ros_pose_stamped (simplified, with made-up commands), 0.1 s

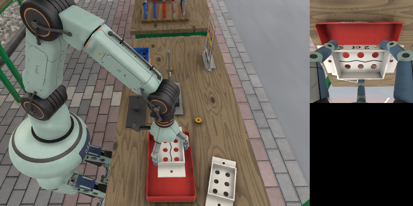R 401 -145 138, 0 0 -100, 50 86 0, 111, tips 0 -65 148, 51 24 148, -60 34 147. Base. Camera 405 -568 823, -5 68 -73, 100 1 -5
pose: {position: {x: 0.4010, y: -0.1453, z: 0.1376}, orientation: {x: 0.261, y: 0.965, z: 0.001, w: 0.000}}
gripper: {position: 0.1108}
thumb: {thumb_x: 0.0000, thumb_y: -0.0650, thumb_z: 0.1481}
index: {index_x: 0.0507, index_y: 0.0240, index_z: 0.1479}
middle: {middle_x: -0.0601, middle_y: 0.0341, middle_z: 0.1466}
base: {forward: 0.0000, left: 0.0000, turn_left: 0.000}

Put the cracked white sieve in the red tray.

pose: {position: {x: 0.4006, y: -0.1578, z: 0.1006}, orientation: {x: 0.261, y: 0.965, z: -0.002, w: 0.002}}
gripper: {position: 0.0961}
thumb: {thumb_x: 0.0000, thumb_y: -0.0596, thumb_z: 0.1494}
index: {index_x: 0.0397, index_y: 0.0239, index_z: 0.1479}
middle: {middle_x: -0.0426, middle_y: 0.0234, middle_z: 0.1485}
base: {forward: 0.0001, left: 0.0000, turn_left: 0.000}
